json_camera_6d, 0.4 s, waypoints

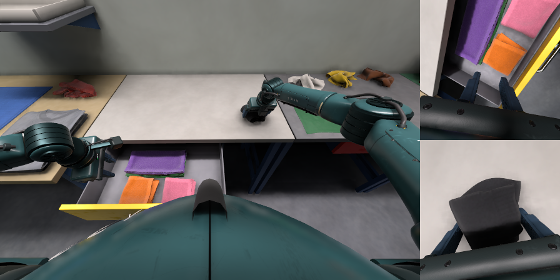R 223 -127 746, -2 30 95, 100 -6 4, 99. L -319 88 481, -5 40 91, 18 90 -39, 37. Base. Head 0 50. Camera 1307, 0 -64 -77
{"right": {"position": [0.223, -0.127, 0.746], "rotation": [-0.066, -0.953, 0.295, 0.998, -0.056, 0.043], "gripper": 0.099}, "left": {"position": [-0.319, 0.088, 0.481], "rotation": [0.982, -0.147, 0.120, 0.183, 0.904, -0.387], "gripper": 0.037}, "base": [0.000, 0.000, 0.000], "head": [-0.001, 0.872]}

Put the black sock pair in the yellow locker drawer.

{"right": {"position": [0.223, -0.127, 0.746], "rotation": [-0.066, -0.953, 0.295, 0.998, -0.055, 0.044], "gripper": 0.093}, "left": {"position": [-0.319, 0.088, 0.481], "rotation": [0.982, -0.147, 0.120, 0.183, 0.904, -0.387], "gripper": 0.037}, "base": [0.000, 0.000, 0.000], "head": [-0.001, 0.871]}
